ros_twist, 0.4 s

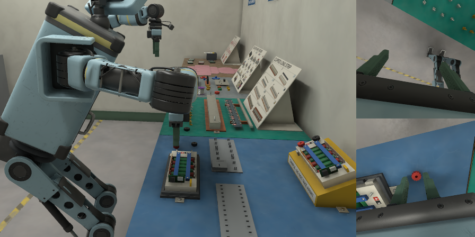R 381 -167 832, 0 1 -100, 20 98 1, 32. L 365 446 1071, 0 0 -100, 0 -100 0, 110. Base. Camera 220 -1155 1257, 16 93 -32, 99 -16 2

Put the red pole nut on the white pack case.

right_twist: {linear: {x: 0.002, y: 0.004, z: -0.030}, angular: {x: 0.00, y: 0.00, z: 0.00}}
right_gripper: {position: 0.032}
left_twist: {linear: {x: 0.000, y: 0.000, z: 0.000}, angular: {x: 0.00, y: 0.00, z: 0.00}}
left_gripper: {position: 0.110}
cmd_vel: {linear: {x: 0.000, y: 0.000}, angular: {z: 0.000}}
